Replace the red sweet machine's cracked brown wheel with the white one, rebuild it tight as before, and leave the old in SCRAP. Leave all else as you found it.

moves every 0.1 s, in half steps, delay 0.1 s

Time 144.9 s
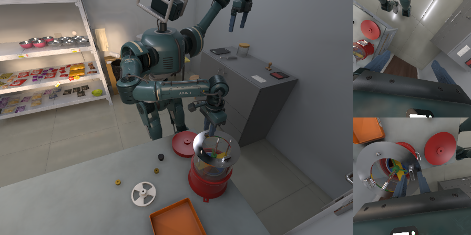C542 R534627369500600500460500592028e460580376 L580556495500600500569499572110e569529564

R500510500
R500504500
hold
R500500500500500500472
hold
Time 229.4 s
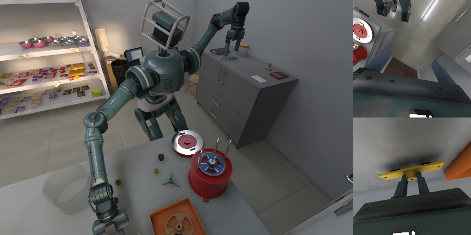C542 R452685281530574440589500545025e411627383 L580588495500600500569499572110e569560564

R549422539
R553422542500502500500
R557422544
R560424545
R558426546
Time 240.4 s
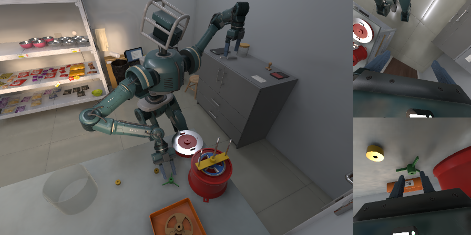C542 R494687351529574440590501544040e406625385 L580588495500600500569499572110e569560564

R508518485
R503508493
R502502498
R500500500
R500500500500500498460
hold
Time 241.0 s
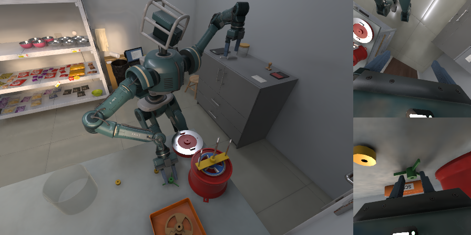C542 R495691348529574440590501544040e408627384 L580588495500600500569499572110e569560564

R500500500500500500500
hold
hold
hold
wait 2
R502480500
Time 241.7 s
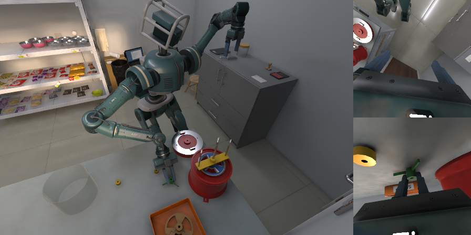C542 R495691348529574440590500544023e408627384 L580588495500600500569499572110e569560564

R504456501
R508428501
R514408500500502500500e503478495
R520398501e511476490
R523394503
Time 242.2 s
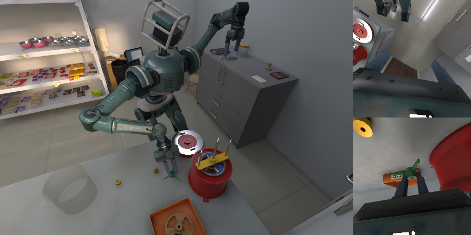C542 R498673348529574439590500543023e408623384 L580588495500600500569499572110e569560564

R525394502
R525394502
R524392500500502500500
R524392500
R525394502498502500500e546470483
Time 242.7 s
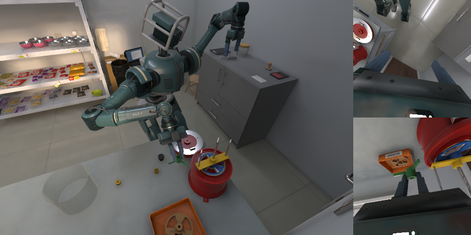C542 R504644349528574440591500542023e414618380 L580588495500600500569499572110e569560564

R525394502e550464484
R529394502e558462485
R535398503500502500500e565464486
R551406504e577460488
R568418506e590452494
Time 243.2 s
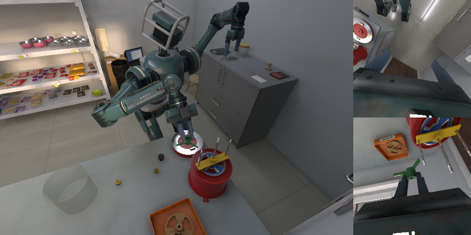C542 R513615350528574439591500541023e429609376 L580588495500600500569499572110e569560564

R584438507498502500500
R594458508
R592488508
R578516506
R549538503
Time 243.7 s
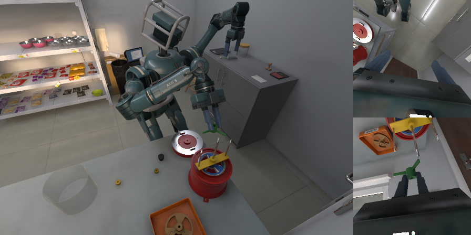C542 R536604352526574438592501540023e455599377 L580588496500600500569499572110e569560564

R524546500
R508530501500500500500
hold
R500500502
hold
hold
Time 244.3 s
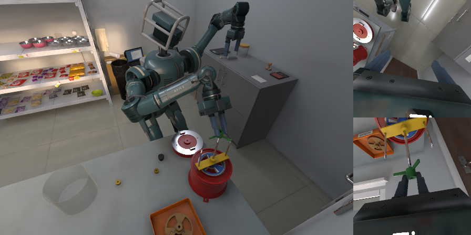C542 R541611352526574438592501540023e460602377 L580588495500600500569499572110e569560564

R500504502
R498508502500500498500
R498510500
R500508500
R500508500
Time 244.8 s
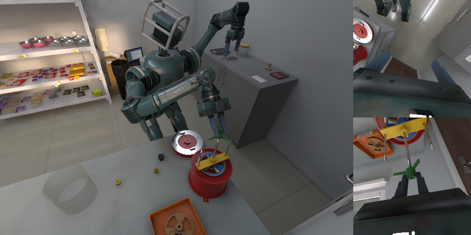C542 R541612352527574438592500540023e459603376 L580588495500600500569499572110e569560564

R500510500
R500514500
R500518500503500504500
R502514502501500504500
R502510502
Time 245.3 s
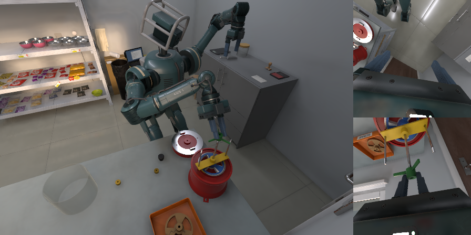C542 R541615352526574438592501540023e459604376 L580588495500600500569499572110e569560564

R502512502498500502500
R502512502
R503512504
R503512504
R503512504
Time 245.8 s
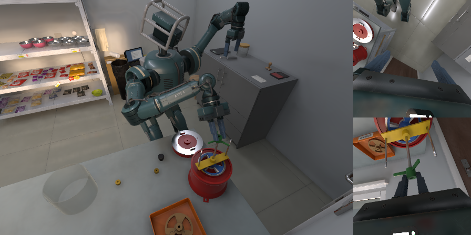C542 R541618352525574437592503539023e459605376 L580588495500600500569499572110e569560564

R503512504
R500512502502500498500
R500510502503500495500
hold
hold
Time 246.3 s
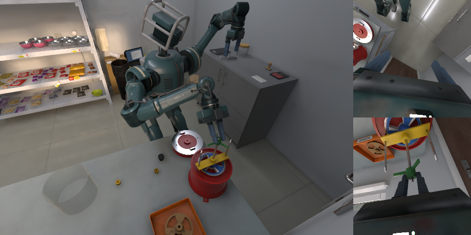C542 R541621352526574438592501539023e458607376 L580588495500600500569499572110e569560564

R500500502
hold
R500502502e492496499
R500522502
R500546502
R500572502
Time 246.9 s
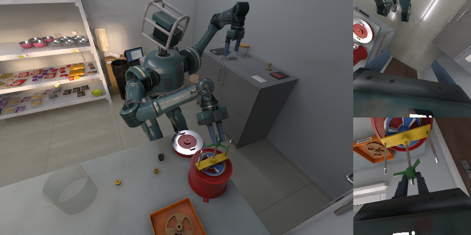C542 R541624352526574438592501539023e457608375 L580588495500600500569499572110e569560564

R500586502
R500582500
R500566500e488524498
R500542500
R500524500500500500515
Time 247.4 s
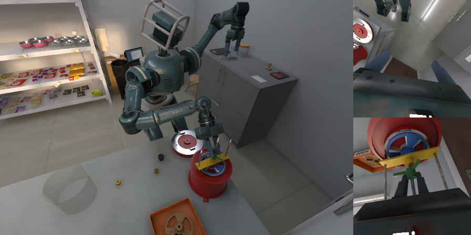C542 R541644352526574438592500540023e454617375 L580588495500600500569499572110e569560564

R500512500
hold
hold
hold
hold
R493480517
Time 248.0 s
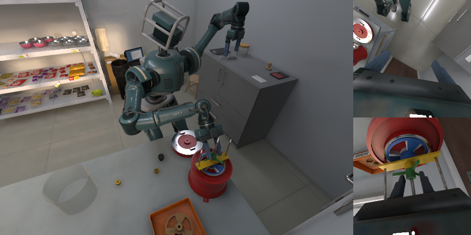C542 R541646352526574438592500540038e454618375 L580588496500600500569499572110e569560564

R483458533500498500488
R469434535501494504500
R456424529504490512500
R437432514504486516500
R421450502505482517500
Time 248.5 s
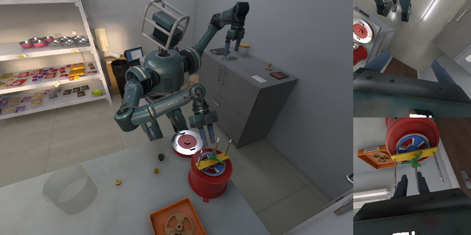C542 R533631360526576441589505545026e451613374 L580588495500600500569499572110e569560564

R406474494505476521500e420486504
R398494494506472525500e408490510
R394510494506472525500
R396518494508472523500
R396524494508474523500
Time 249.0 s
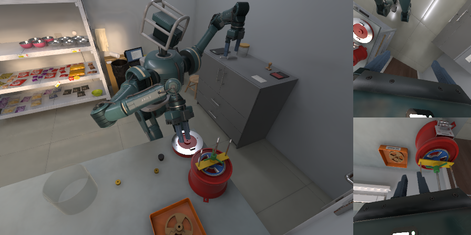C542 R506628358522584450573519565026e428610376 L580588495500600500569500572110e569560564

R396524494507476521500
R396524496507476519500
R396524496507474517500
R398526496507474517500
R398524494509474517500
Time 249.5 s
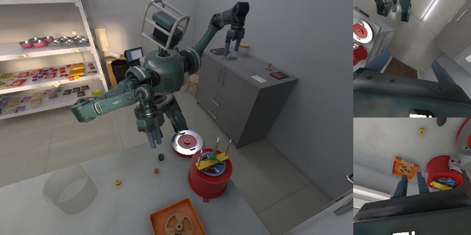C542 R477635357517590461550526582026e402613387 L580588495500600500569500572110e569560564

R396524494508474515500
R396524494508474515500
R396524496508472515500
R398524496508472515500e455508560
R396524496508472515500e462508556
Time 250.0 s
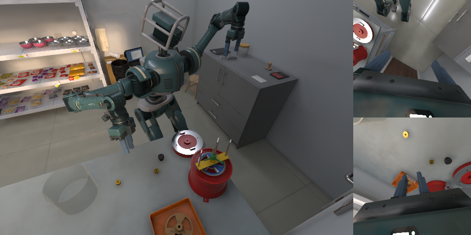C542 R448641356513595472524524594026e383615405 L580588495500600500569500572110e569560564

R396524496508472513500e466506554
R396524494508472513500e471502551
R396524494510470513500e479502546
R396522496510470511500e485500537
R394524496510472511500e487502532
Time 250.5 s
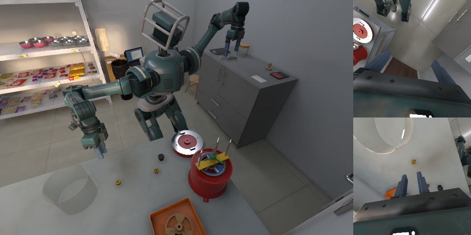C542 R419648354508598484495517598026e374616420 L580588495500600500569499572110e569560564

R396524494510472511500e492500524
R396524494509470509500e493496517
R396522496511470508500e496496511
R398522498511472508500
R414520495509474507500
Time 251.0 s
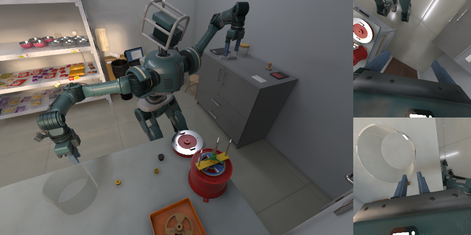C542 R390654353503600496468505594026e371616426 L580588495500600500569499572110e569560564

R433514496507480505500
R463508498503488504500
R488502500500496502500
R500500500
hold
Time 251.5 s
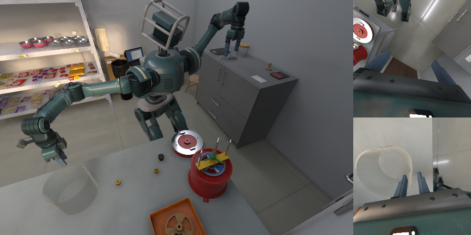C542 R378657352501600500456500590026e372615426 L580588495500600500569499572110e569560564

hold
hold
R500520498
R500540498
R500546498
R500544498
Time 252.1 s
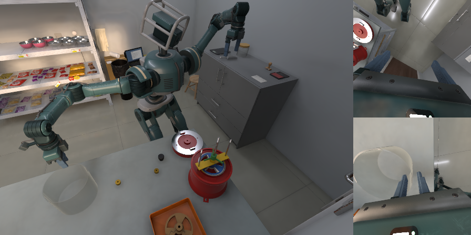C542 R378662352500600500456500590026e372615426 L580588495500600500569499572110e569560564

R500534498
R500522500
R500512500
hold
hold
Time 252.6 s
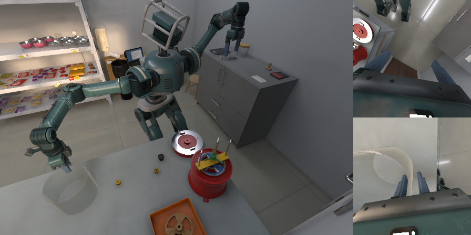C542 R378670352500600500456500590026e371616426 L580588495500600500569499572110e569560564

R500498500500500500474
hold
hold
hold
hold
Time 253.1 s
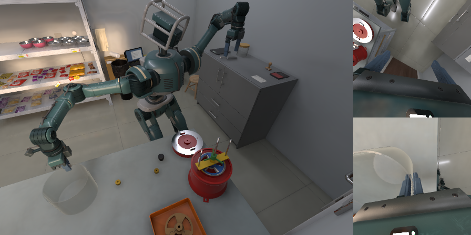C542 R378669352500600500456500590004e371616426 L580588495500600500569499572110e569560564

hold
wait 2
R500498500 L500496500
R500488500e500494500 L500486500e504490499
R500472500e500478500 L500474500e504474499
R502460500e500462500 L500464500e500462500
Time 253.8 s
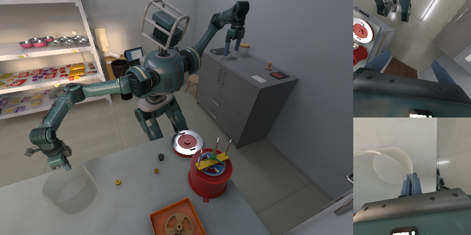C542 R378669352500600501456499590003e371616426 L580586495500600500569499572110e569559564

R500448500e500458502 L500454500e498458498
R500444498e500458502 L500448500e497456496
R500454500e500460500 L500454502e500458498
R500460500e500460502 L500460502e500460500
R500460500e500462502 L500462500e500462500
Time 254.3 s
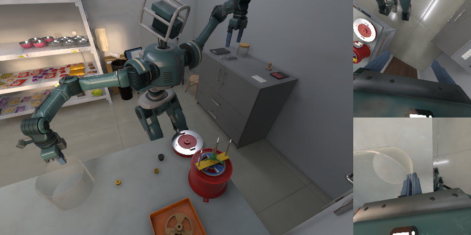C542 R378656352500600501456500590003e372605426 L580574495500600500569499572110e569548564

R500462500e500464502 L500464500e500462500
R500462500e500464502 L500466500e500462502
R500458500e500460502 L500462500e500460502
R500458500e500458502 L500460502e500460500
R502460500e500460502 L500462502e500462500
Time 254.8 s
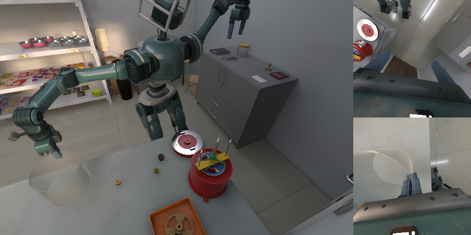C542 R378645352500600501456500590003e372594426 L580563495500600500569499572110e569537564

R502462500e500464502 L500464500e500462500
R500464500e500464502 L500466500e502462502
R500474500e500466502 L500474500e505466503
R500486500e499480504
hold
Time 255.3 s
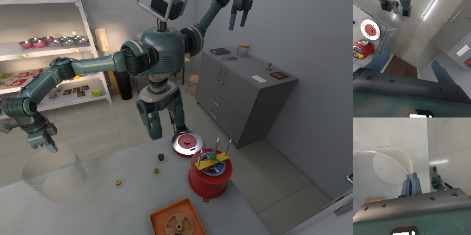C542 R378636352500600501456500590003e372583426 L580554495500600500569499572110e569527564

hold
hold
hold
R529492493
R563488488
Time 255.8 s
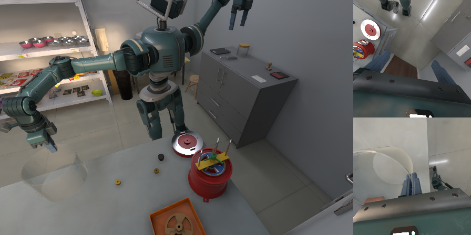C542 R379635352500600501457500590003e371583426 L580554495500600500569499572110e569527564

R587484485498500500500
R599480483
R605476484
R607476487500502498500
R606474490
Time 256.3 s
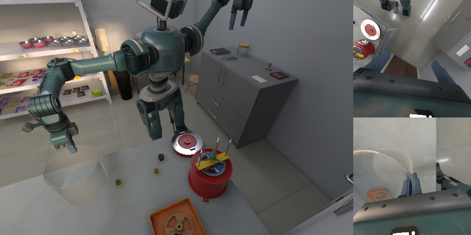C542 R404631348499600500457500590003e375581417 L580554495500600500569499572110e569527564

R604470494
R603468496
R603466500498500498500
R602462506
R602460508
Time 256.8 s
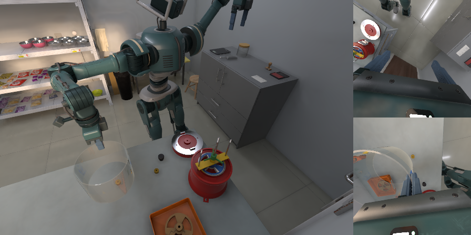C542 R433622347500600500458500591003e384581404 L580554495500600500569499572110e569527564

R601458513500500498500
R598456517
R596454520498502498500
R593452524e560488458
R591450528e563480460
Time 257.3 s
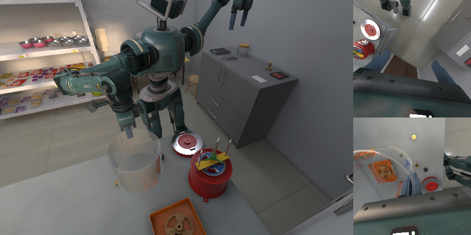C542 R460611351500600499459501591003e398580389 L580553495500600500569499572110e569527564

R590448531
R588446533
R588446535500500498500
R589446537e573462477
R589450537e569440487
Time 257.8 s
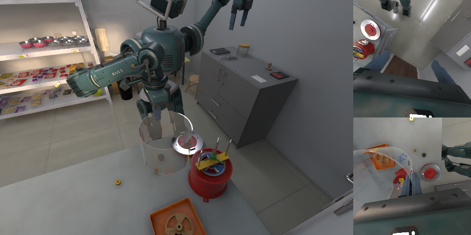C542 R485597360500600500459500591003e418575379 L580554495500600500569499572110e570526564

R593452536e572430495
R594458532498502498500e577432500
R597466527e578434508
R599476523e585446511
R602490519e591468510
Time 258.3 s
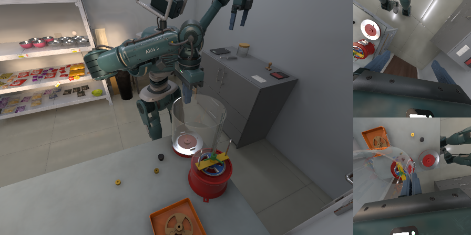C542 R511586369500600500460500592003e439557378 L580554495500600500569499572110e569526564

R599506515e591486510
R578518510e570496509
R552520506498502498500
R525512502
hold
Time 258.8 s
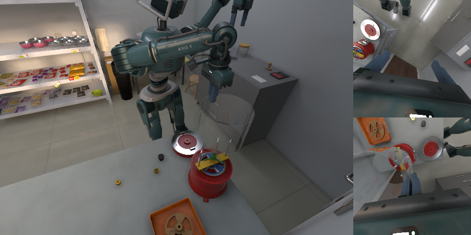C542 R532588373500600499460501592003e460553381 L580554495500600500569499572110e569526564

hold
hold
hold
R496520501
R496542503500498500500
R496558501
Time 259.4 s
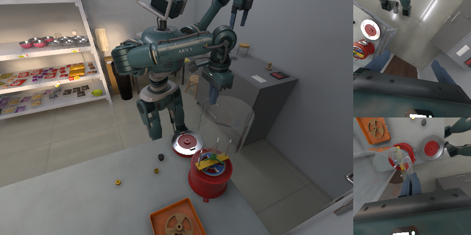C542 R532592373501600499460501592003e460554381 L580554495500600500569499572110e569526564

R498564500
R500578500
R500588500e492532489
R500592500e493530491
R500588500
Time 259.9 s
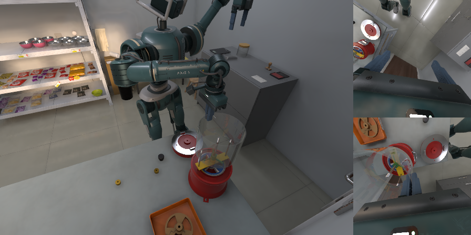C542 R532613373500600500460500592003e457563377 L580553495500600500569499572110e569526564

R500570502
R500548500
R500524500
hold
hold
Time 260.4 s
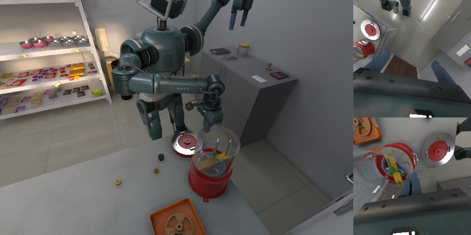C542 R532628373500600500460500592003e457570376 L580553495500600500569499572110e569526564

hold
hold
hold
R500496500
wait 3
R502500500
R502506500498502498500
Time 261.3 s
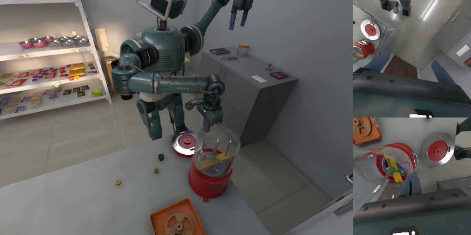C542 R532627373500600500460500592003e457570376 L580553495500600500569499572110e569526564

R502510500
R500510500498500498500
R500508500
R498510500496500499500
R498510502495500497500
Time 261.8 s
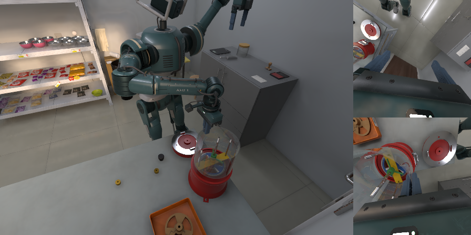C542 R532630373501600499460502592003e457571376 L580553495500600500569499572110e569526564

R499510504495500497500
R498508502495500497500
R500508502496500499500
R500508502496500499500
R500510502493500497500
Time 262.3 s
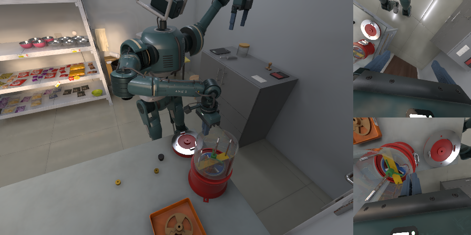C542 R532633374503600495460505592003e455572375 L580553495500600500569499572110e569526564

R498510500493500497500
R498508502496500499500
R500508500
R500510500498500498500
R500510500
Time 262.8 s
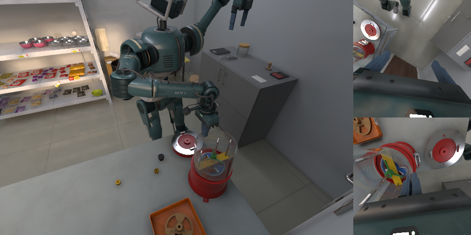C542 R531636374505600492461509591003e455573375 L580554495500600500569499572110e569526564

R500508502
R500506502498500500500e504492501
R498504502e504492501
R497500507
R495498509
